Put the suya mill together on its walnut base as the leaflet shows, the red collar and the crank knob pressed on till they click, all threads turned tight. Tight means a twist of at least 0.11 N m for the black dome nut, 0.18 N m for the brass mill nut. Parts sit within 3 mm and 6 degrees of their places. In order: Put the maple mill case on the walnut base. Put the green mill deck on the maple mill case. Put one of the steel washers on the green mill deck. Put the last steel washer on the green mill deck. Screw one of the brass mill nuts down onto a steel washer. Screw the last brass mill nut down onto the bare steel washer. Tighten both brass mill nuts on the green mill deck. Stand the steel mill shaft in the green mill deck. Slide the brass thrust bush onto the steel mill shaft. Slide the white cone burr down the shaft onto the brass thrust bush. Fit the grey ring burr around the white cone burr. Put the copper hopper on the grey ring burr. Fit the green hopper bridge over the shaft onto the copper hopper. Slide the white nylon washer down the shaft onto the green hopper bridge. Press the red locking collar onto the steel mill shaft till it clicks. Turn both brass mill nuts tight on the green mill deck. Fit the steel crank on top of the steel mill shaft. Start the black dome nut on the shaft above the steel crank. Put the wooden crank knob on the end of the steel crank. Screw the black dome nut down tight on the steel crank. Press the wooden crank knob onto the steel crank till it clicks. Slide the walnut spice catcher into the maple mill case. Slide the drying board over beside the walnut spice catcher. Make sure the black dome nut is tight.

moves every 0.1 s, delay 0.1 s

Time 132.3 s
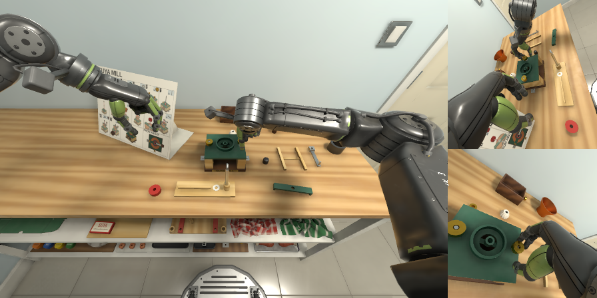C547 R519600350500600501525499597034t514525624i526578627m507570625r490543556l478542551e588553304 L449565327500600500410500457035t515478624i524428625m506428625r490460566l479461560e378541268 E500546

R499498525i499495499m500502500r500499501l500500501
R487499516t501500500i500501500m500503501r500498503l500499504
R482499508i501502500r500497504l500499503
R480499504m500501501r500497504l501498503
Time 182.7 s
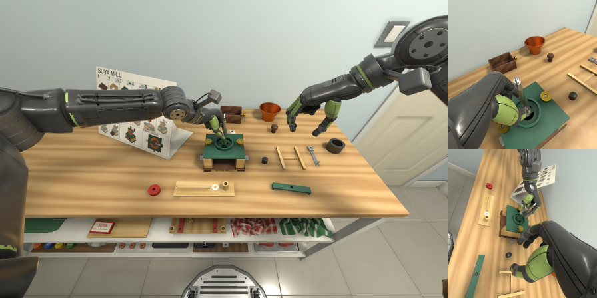C546 R553565328499600500410499543040t515519624i524574625m507575625r490541566l479539559e623552273 L500593354544589489475500403000t516463624i517443625m507455563r490457556l478458551e406539298 E500546

L499504499
hold
hold
L499500498t501491497i501510496
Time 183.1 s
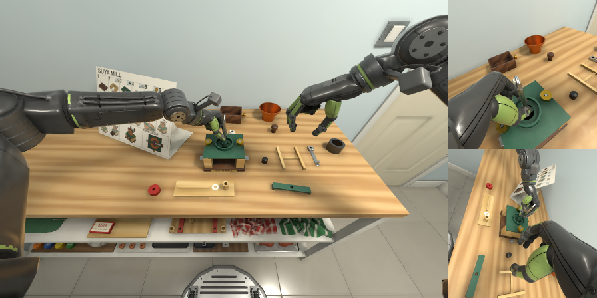C546 R553565328499600500410499543040t515519624i524574625m507575625r490541566l479539559e623552273 L500595354544589489475500403000t516463624i517443625m507455563r490457556l478458551e407540299 E500546

Lt500497499i500504499
Lt500501500i500499500
Lt500503500i500497500
Lt500505500i500495500
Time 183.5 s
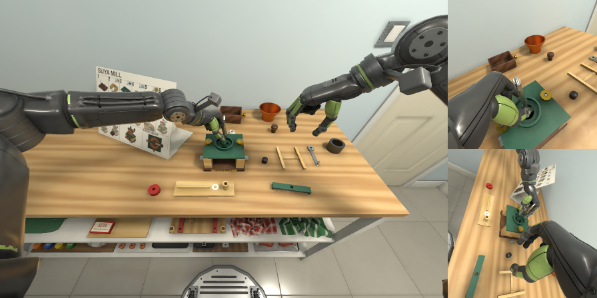C546 R553565328499600500410499543040t515519624i524574625m507575625r490541566l479539559e623552273 L500595354544589489475500403001t515464624i517442626m507455563r490457556l478458551e407540298 E500546

L499499499t500509500i499491500m500499503r500501502l500500502
Lt500507500i499493500m500501507r500502506l500501503
Li499496500m500501504r500501504l501503504
Lm500501506r500503504l501502505
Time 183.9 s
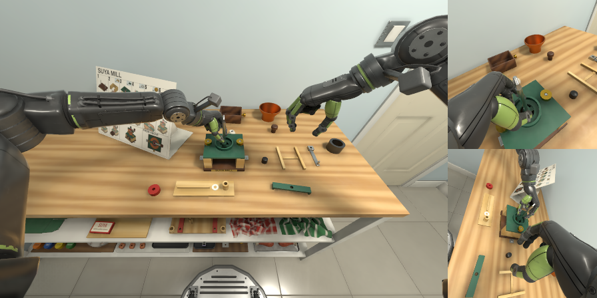C546 R553565328499600500410499543040t515519624i524574625m507575625r490541566l479539559e623552273 L500595354544589489475500403013t515473624i516434625m507455568r490459560l478459554e407540298 E500546

Lm500501505r500502504l500500503
Lm500501505l500500503
Lm499500502
Lm499500501r500499502
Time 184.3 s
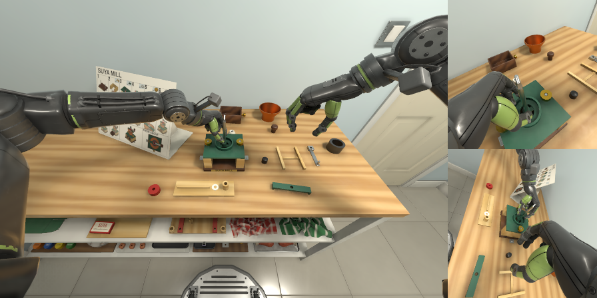C546 R553565328499600500410499543040t515519624i524574625m507575625r490541566l479539559e623552273 L500595354544589489475500403013t515473624i515433625m507457573r490461564l478461558e407540298 E500546

Ll500500501
Lm500500501
L498498499
L488491502
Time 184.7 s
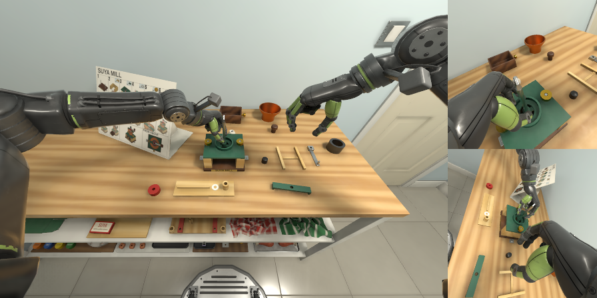C546 R553565328499600500410499543040t515519624i524574625m507575625r490541566l479539559e623552273 L500595354544589489475500403013t515473624i515433625m506457574r490460566l478461559e407540298 E500546

L476483506t500506501i500495500
L474485513500495500500
L480493520500490500500t500504500
L486501526500486501500
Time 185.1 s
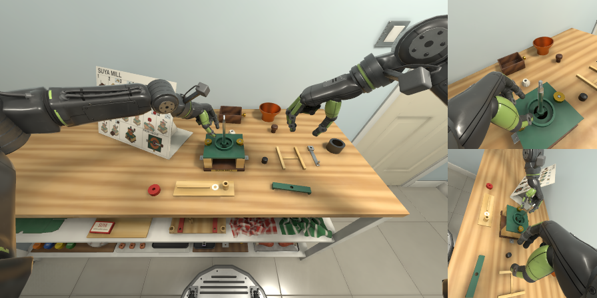C546 R553565328499600500410499543040t515519624i524574625m507575625r490541566l479539559e623552273 L491590359544589491480500402020t515478625i516429625m506457574r490460566l478461559e403539296 E500546

L489506530500483501500e514496508
L490507532501482501500e517498510
L490505532501482501500e517502510
L491506527500482501500e518502510
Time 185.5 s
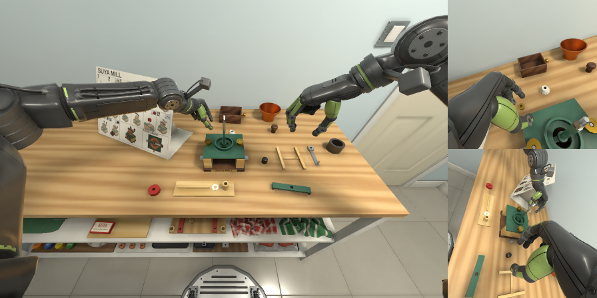C546 R553565328499600500410499543040t515519624i524574625m507575625r490541566l479539559e623552273 L486593373544590502505500400021t515478624i516428625m506457574r490460566l478461559e407538298 E500546

L492507522500483501500
L493517517501488501500
L495530513
L497534507500499500500
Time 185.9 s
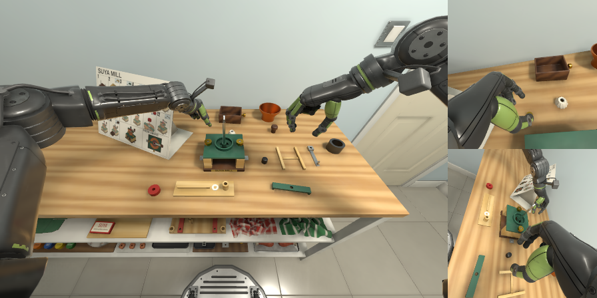C546 R553565328499600500410499543040t515519624i524574625m507575625r490541566l479539559e623552273 L483599383541590511526500403021t515478624i516428625m506457574r490460566l478461559e413540302 E500546

L498531502
L499525499e504513503
L499518498e505507503
L499509499e504503502
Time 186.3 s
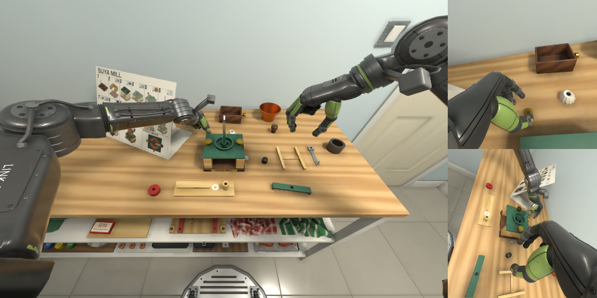C546 R553565328499600500410499543040t515519624i524574625m507575625r490541566l479539559e623552273 L483612384542590511526499403021t515478624i516428625m506457574r490460566l478461559e416548304 E500546

Le502502501
hold
L499499498
L499500498
L500508498
